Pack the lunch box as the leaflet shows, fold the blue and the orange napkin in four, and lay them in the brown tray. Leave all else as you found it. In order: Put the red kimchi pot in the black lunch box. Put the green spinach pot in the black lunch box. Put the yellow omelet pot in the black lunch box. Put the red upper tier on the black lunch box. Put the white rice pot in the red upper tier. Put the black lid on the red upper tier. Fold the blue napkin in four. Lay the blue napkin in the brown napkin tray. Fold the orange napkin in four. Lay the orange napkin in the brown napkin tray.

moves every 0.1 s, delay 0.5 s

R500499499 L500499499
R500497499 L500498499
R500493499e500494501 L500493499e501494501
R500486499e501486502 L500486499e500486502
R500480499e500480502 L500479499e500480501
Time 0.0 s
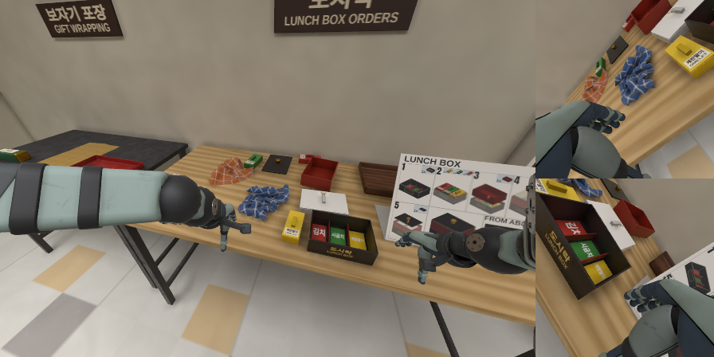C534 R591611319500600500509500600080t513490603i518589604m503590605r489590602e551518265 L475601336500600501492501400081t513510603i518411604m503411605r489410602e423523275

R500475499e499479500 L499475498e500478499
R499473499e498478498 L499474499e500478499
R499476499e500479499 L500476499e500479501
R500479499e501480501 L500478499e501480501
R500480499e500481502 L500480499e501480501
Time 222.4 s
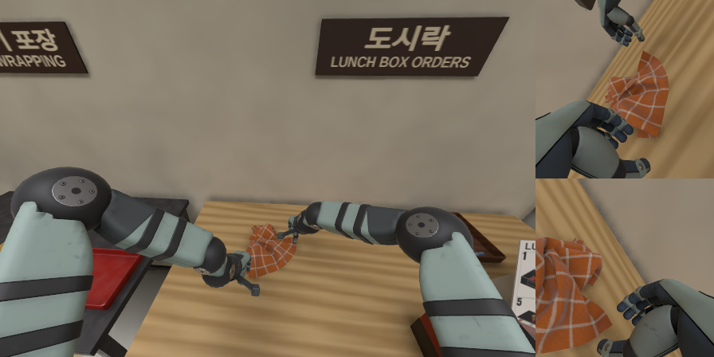C534 R526647370500600500489500599038t513514604i517564605m503565606r490565602e565561297 L483645332500600499475499403032t512483604i518438605m504438605r489438602e436542297

R502507505506472495500
R502507505506472495500
R503507505506473495500
R503508505506473496500
R502509505506474496500
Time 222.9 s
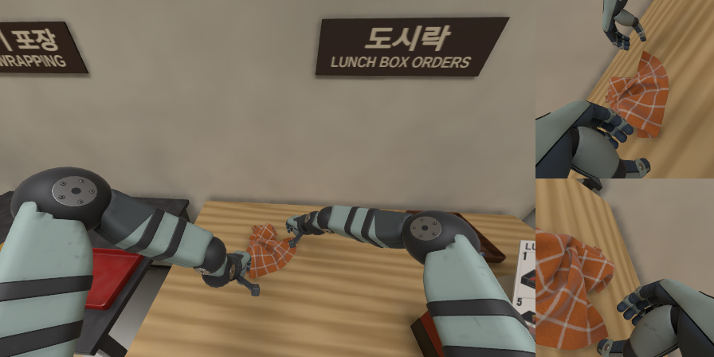C534 R528651373505599511449493586038t513514604i517564605m503565606r490565602e568565297 L483645332500600499475499403032t512483604i518438605m504438605r489438602e435542297

R502511504506476496500
R501515502504483497500
R501520501502491499500
R500522500501496500500
R500521499501499500500
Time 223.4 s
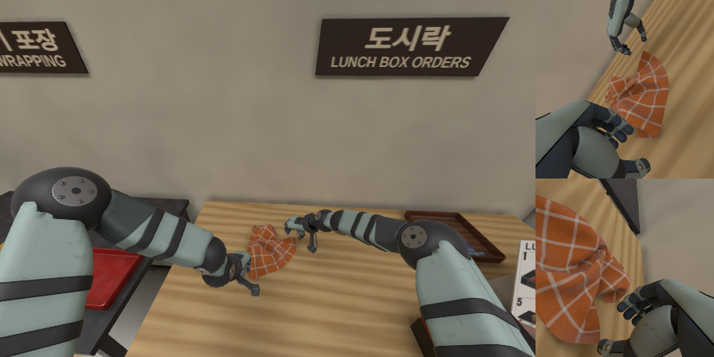C534 R529655377505597525413492548038t513514604i517564605m503565606r490565602e568573298 L483645332500600499475499403032t512483604i518438605m504438605r489438602e435542297

R500516498
R500510498
hold
R500500498
hold
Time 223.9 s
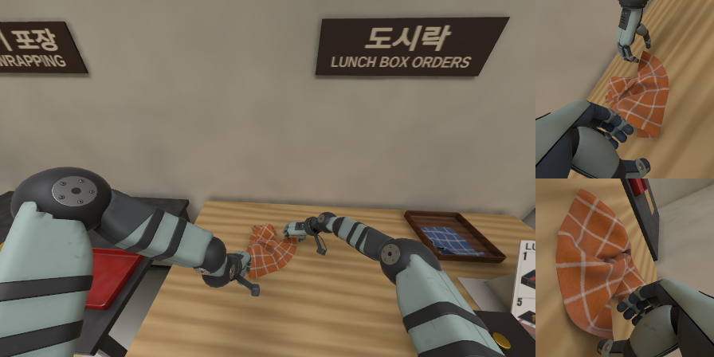C534 R529665379502595530404494527038t513514604i517564605m503565606r490565602e565587299 L483645332500600499475499403032t512483604i518438605m504438605r489438602e435542296

hold
Rt500504500i500497500m500496500r500497500
Rt500506500i500495500m500495500r500495500
Ri500495500m500494500
Rt500505500i500495500m500494500r500496500
Rt500504500i500495500m500494500r500496500
Rt500504500i500495500m500494500r500496500
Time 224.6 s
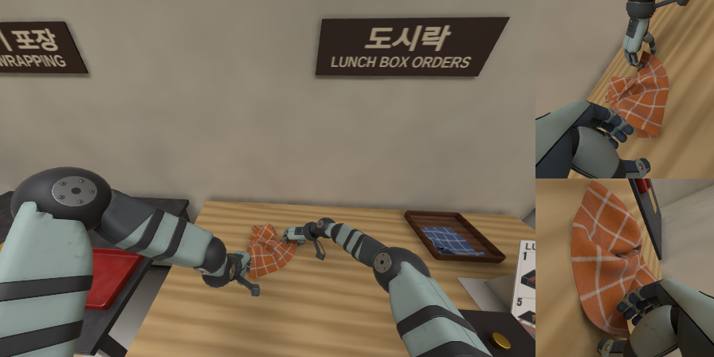C534 R530670379502595531404494528038t513514604i517564605m503565606r490565602e564590299 L483645332500600499475499403032t512483604i518438605m504438605r489438602e435542297

Rt500504500i500495500m500494500r500496500
Rt500504500i500495500m500494500r500496500
Rt499504500i500495500m500494500r500496500
Rt499504500i500495500m500494500r500496500
Rt500504500i500495500m500494500r500496500
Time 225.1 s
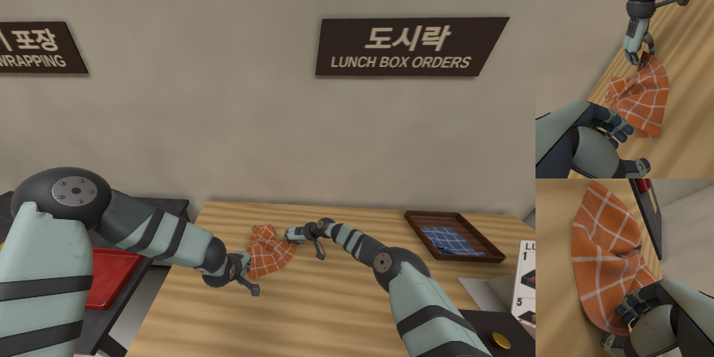C534 R530670379502595531404494528022t513522604i517557605m503556606r490558602e564590299 L483645332500600499475499403032t512483604i518438605m504438605r489438602e435542297

Rt500505500i500494500m500494500r500496500
Rt500505500i500494500m500494499r500496500
Rt500505500i500494499m500494499r500496500
Rt500505500i500494499r500496500
Rt500506500i500494499r500496500
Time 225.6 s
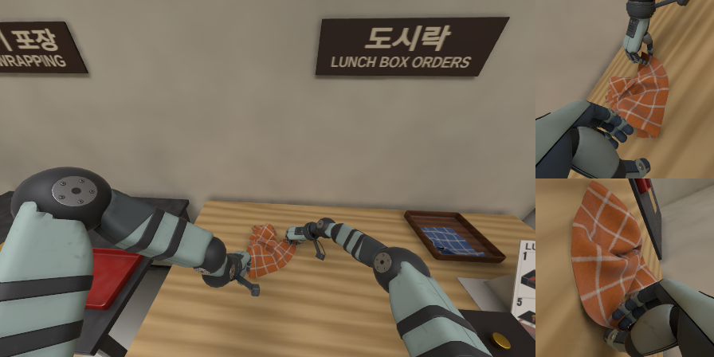C534 R530670379502595531404494528008t512527605i517549605m503547606r490552602e564590299 L483645332500600499475499403032t512483604i518438605m504438605r489438602e435542297

Rt500507499r500495500
Ri500497499m501497499r500495500
Rt501513496i499494498m501496498r500494500
Rt502518493i499491496m501494497
R500497498t502520493i499490496 L498500504
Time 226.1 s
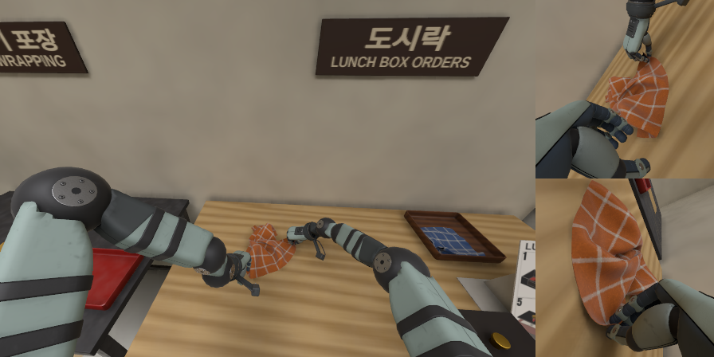C534 R530670379502595531404494528000t512531605i518543606m503540606r490546602e564590299 L483645332500600499475499403032t512483604i518438605m504438605r489438602e435542297

R500493498t502519493 L494502512500501500500
R500490498500501500500 L489505523
R500487497499503500500 L485508534500501500500
R501488494498507501500 L483509540500502500500
R502490492497511502500 L481509542501502500500
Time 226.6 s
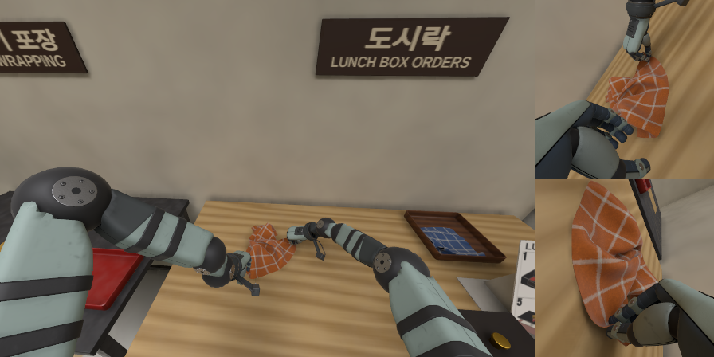C534 R530670379502595531404494528000t513534605i519542605m503540606r489539602e564590299 L483645332500600499474499403032t512483604i518438605m504438605r489438602e435542297

R503492490496513503500 L481508543501502500500
R503493489495515503500e510487498 L481508543501502500500
R503495489495516503500 L482508540501502500500
R503495489495516503500 L485507534501502500500
R504495488495515502500 L489505524
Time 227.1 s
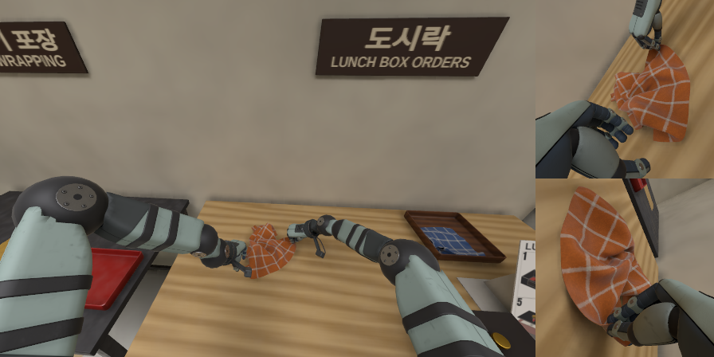C534 R530665377504596529407493535000t513534605i520541605m503540606r490538602e567581299 L476649349500600499472499404032t512483604i518438605m504438605r489438602e429549299

R504495488495516502500 L494502513
R503495489495516503500 L498500505
R503495489495516503500
R503495489495516503500
R504495489495516503500
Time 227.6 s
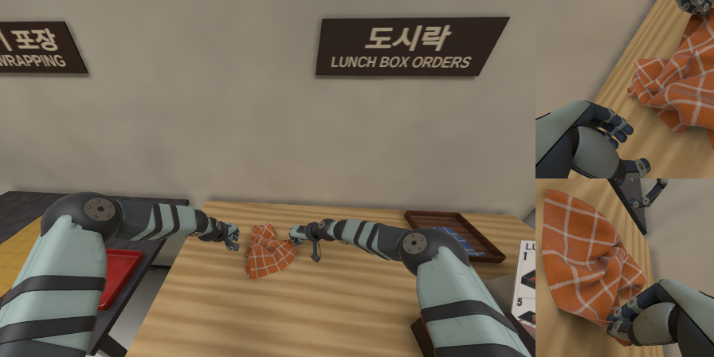C534 R531662372505598519421492560000t513535605i520541605m503540606r490538602e572572297 L467654370500600500468500405032t512483604i518438605m504438605r489438602e429559303

R504495489495515503500
R503495489495515502500
R503496490496513502500
R502496492497510502500
R502498495498507501500
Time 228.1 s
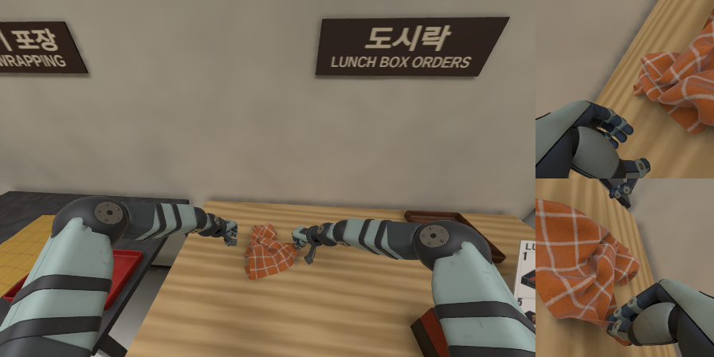C534 R533660366504600508443495582000t513535605i520541605m503540606r490538602e575567295 L466654373500600500468500405032t512483604i518438605m504438605r489438602e430560303

hold
hold
R500499499
hold
B498499500
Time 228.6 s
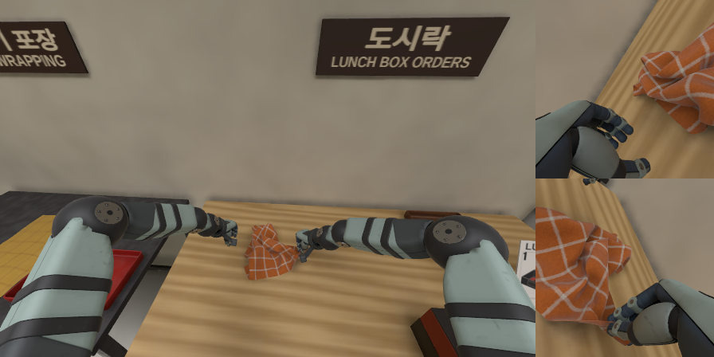C534 R534658361500600501464500593000t513535605i520541605m503540606r490538602e576564294 L466654373500600500468500405032t512483604i518438605m504438605r489438602e430560303

B491494500
B480488500
B469481500
B459475500
B452471500
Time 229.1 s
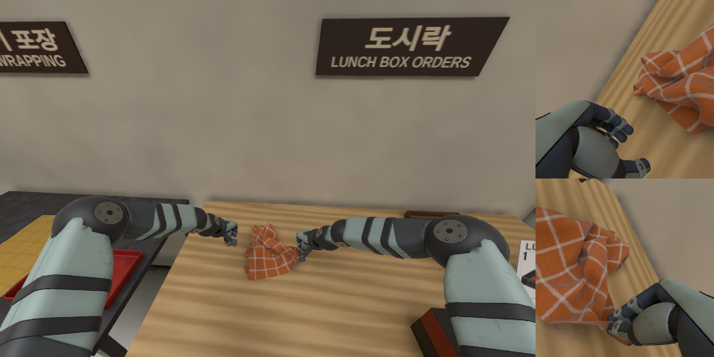C534 R534658361500600500465500594000t513535605i520541605m503540606r490538602e576564294 L466654373500600500468500405032t512483604i518438605m504438605r489438602e430560303

B448468500
B447467501
B448468501
B451470500
B456473500
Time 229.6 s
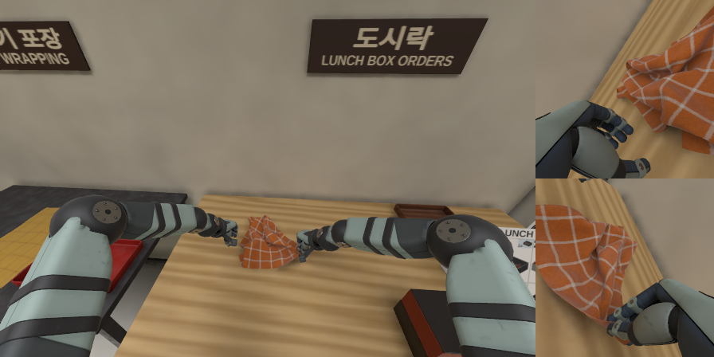C534 R535657360500600500465500594000t513535605i520541605m503540606r490538602e577563293 L467654372500600500468500405032t512483604i518438605m504438605r489438602e430559303

B464478500
B474484500
B485491500
hold
hold
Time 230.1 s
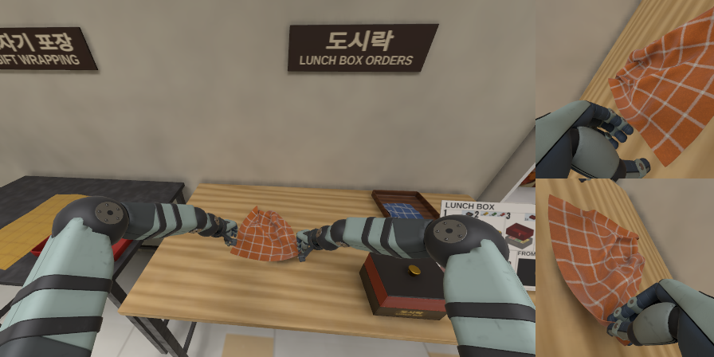C534 R534658361500600500465500594000t513535605i520541605m503540606r490538602e575564295 L466654374500600500468500405032t512483604i518438605m504438605r489438602e429560304

hold
hold
hold
hold
hold
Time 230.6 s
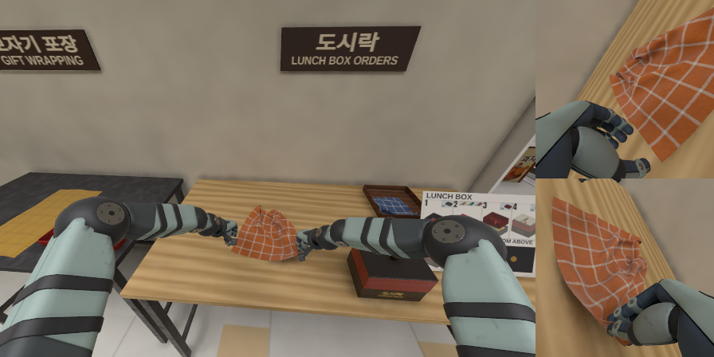C534 R534658362500600500465500594000t513535605i520541605m503540606r490538602e575564295 L466654374500600500468500405032t512483604i518438605m504438605r489438602e430560304

hold
hold
hold
hold
L504508502500501500500
